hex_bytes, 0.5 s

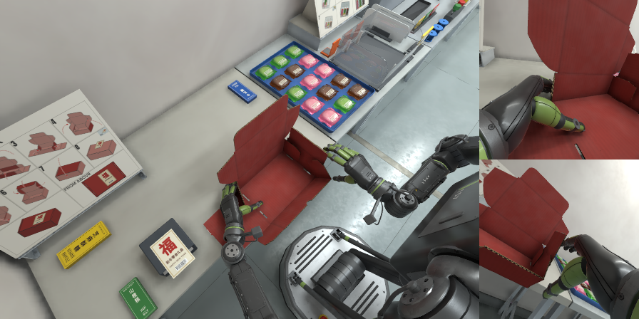R 305 723 379, -49 66 57, -47 -75 47, 96, tips 15 -12 123, 21 108 123, 4 106 125, -12 107 121, -27 101 104. L 25 801 310, 48 55 68, 62 34 -71, 92, tips 37 8 123, 18 -107 124, 4 -91 126, -12 -107 122, -28 -105 102. Base. Camera 1597, 0 87 48, 100 0 0

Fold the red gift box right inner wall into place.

91F7DC7967F8A45B5B00080080080080B7F0809800800800800800800800800800800800800800800800335800800800800800800800800800800800800800800800800800800
